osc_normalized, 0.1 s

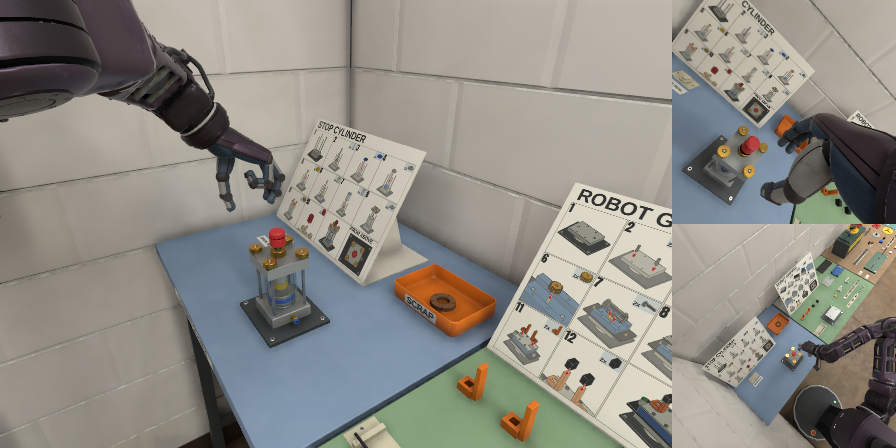R 447 -157 1106, 1 0 -100, 100 4 1, 47, tips 13 10 105, 20 69 105, 5 69 105, -8 34 55, -18 33 50. Base. Camera 275 -691 1328, 46 77 -44, 86 -52 -1

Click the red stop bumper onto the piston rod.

[0.000, -0.002, 0.000, 0.000, 0.000, 0.000, -0.15, 0.000, 0.000, 0.000, 0.000, 0.000, 0.000, 0.000, 0.000, 0.000, 0.000, 0.000, 0.000, 0.000, 0.000, 0.000, 0.000, 0.000, 0.000]
